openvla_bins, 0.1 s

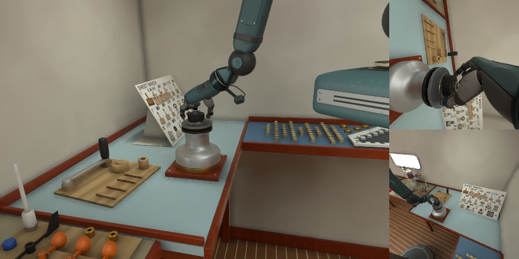R 4 -47 870, -7 62 78, -100 0 -9, 46, tips 15 5 124, 15 88 125, 6 44 74. Base. Camera 408, -4 -95 -30

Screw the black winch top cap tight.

128 128 128 136 122 123 116 128 130 128 128 125 128 128 128 128 128 128 128
